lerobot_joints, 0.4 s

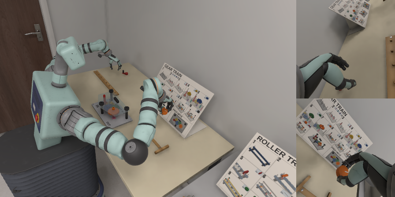R joints 64 93 -16 119 113 -104 81, 518 -328 194, 0 -1 -100, 100 -6 0, 26, tips 12 20 104, 20 59 105, 5 59 105. L joints 57 85 -23 96 121 -81 10, 578 351 106, -1 -1 -100, -79 61 1, 39, tips 13 -13 105, 20 -65 106, 5 -65 105. Torso joints 118. Base. Camera -8 -872 807, 49 64 -59, 82 -56 7
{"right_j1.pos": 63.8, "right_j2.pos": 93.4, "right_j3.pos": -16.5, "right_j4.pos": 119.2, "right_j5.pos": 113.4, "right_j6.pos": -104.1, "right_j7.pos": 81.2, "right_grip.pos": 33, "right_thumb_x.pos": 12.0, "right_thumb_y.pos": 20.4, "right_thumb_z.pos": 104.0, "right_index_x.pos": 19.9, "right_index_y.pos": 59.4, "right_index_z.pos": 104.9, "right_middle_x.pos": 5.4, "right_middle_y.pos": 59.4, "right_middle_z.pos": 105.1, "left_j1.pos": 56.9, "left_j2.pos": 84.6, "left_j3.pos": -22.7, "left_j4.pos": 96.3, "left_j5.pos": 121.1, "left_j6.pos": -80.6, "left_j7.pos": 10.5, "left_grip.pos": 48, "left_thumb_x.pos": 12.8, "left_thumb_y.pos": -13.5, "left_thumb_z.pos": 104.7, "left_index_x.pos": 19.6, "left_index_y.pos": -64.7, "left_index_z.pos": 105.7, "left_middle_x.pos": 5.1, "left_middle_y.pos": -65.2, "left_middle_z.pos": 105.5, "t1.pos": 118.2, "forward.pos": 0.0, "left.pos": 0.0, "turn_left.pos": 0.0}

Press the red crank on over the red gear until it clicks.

{"right_j1.pos": 61.9, "right_j2.pos": 87.8, "right_j3.pos": -13.5, "right_j4.pos": 122.5, "right_j5.pos": 115.3, "right_j6.pos": -100.3, "right_j7.pos": 69.0, "right_grip.pos": 14, "right_thumb_x.pos": 14.6, "right_thumb_y.pos": 42.4, "right_thumb_z.pos": 96.9, "right_index_x.pos": 19.1, "right_index_y.pos": 49.3, "right_index_z.pos": 102.5, "right_middle_x.pos": 5.1, "right_middle_y.pos": 49.4, "right_middle_z.pos": 101.2, "left_j1.pos": 62.7, "left_j2.pos": 80.4, "left_j3.pos": -28.8, "left_j4.pos": 91.9, "left_j5.pos": 106.9, "left_j6.pos": -78.5, "left_j7.pos": 26.2, "left_grip.pos": 48, "left_thumb_x.pos": 12.9, "left_thumb_y.pos": -13.3, "left_thumb_z.pos": 104.7, "left_index_x.pos": 19.5, "left_index_y.pos": -65.0, "left_index_z.pos": 105.9, "left_middle_x.pos": 5.1, "left_middle_y.pos": -64.7, "left_middle_z.pos": 105.4, "t1.pos": 119.6, "forward.pos": 0.0, "left.pos": -0.1, "turn_left.pos": 0.0}
